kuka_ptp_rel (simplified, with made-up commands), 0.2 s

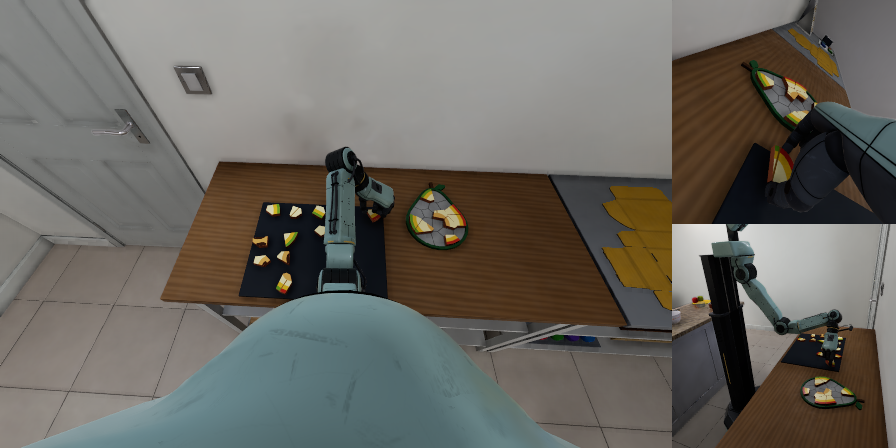R joints -3 28 83 -40 -110 82, 651 -96 897, 0 0 -100, -6 -100 0, 31, tips 19 21 148, 19 89 150, 8 52 81, -13 49 71. Torso joints 665. Base. Camera 101 5 1632, 55 4 -83, 7 -100 0

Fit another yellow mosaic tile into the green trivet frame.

PTP_REL {A1 2.20, A2 -0.49, A3 2.57, A4 0.89, A5 3.71, A6 -8.19}
GRIP(16.5)
SET_middle({middle_x 0.0, middle_y 0.0, middle_z -3.2})
SET_ring({ring_x 0.0, ring_y 0.6, ring_z -1.5})
